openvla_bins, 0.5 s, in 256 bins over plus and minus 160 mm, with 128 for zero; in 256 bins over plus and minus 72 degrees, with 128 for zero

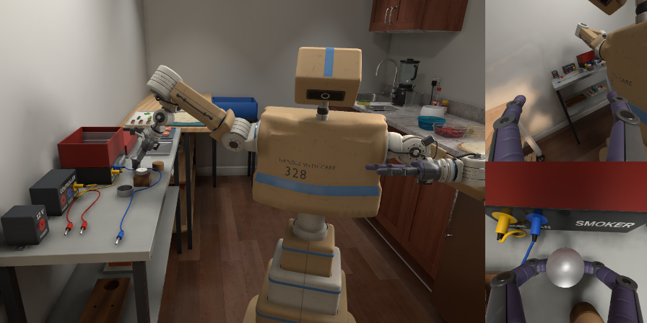R -434 18 1385, -55 80 23, -10 -34 94, 29, tips 0 -25 131, 0 21 131. L 346 20 892, -98 -1 17, 17 -6 98, 126, tips 0 75 146, 0 -74 147. Base. Camera 525, 3 -94 -34

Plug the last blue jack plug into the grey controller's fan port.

128 128 128 128 128 128 102 128 122 129 128 136 130 128 128 128 128 128 128 255 128 128 128 128 128 128 128 128 128
